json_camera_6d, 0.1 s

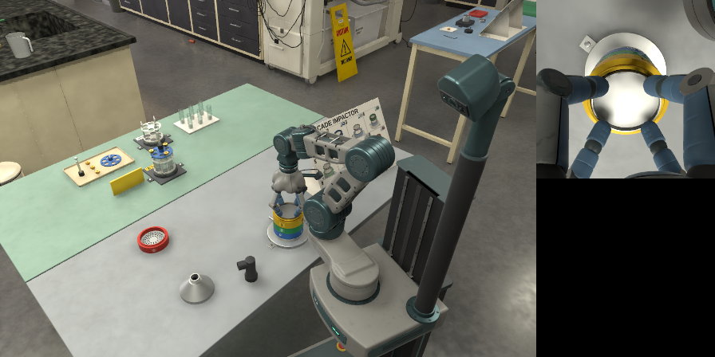R 69 95 1418, 3 80 60, -77 41 -50, 58, tips 0 -38 158, 39 0 157, 0 39 158, -38 0 158. Base. Camera 1063, -2 -80 -61
{"arm": {"position": [0.069, 0.095, 1.418], "rotation": [0.642, 0.447, -0.623, -0.766, 0.406, -0.498], "gripper": 0.058, "thumb": [0.000, -0.038, 0.158], "index": [0.039, 0.000, 0.157], "middle": [0.000, 0.039, 0.158], "ring": [-0.038, 0.000, 0.158]}, "base": [0.000, 0.000, 0.000]}

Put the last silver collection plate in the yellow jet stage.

{"arm": {"position": [0.069, 0.094, 1.417], "rotation": [0.642, 0.447, -0.623, -0.766, 0.406, -0.498], "gripper": 0.043, "thumb": [0.000, -0.038, 0.157], "index": [0.038, 0.000, 0.157], "middle": [0.000, 0.037, 0.158], "ring": [-0.037, 0.000, 0.158]}, "base": [0.000, 0.000, 0.000]}
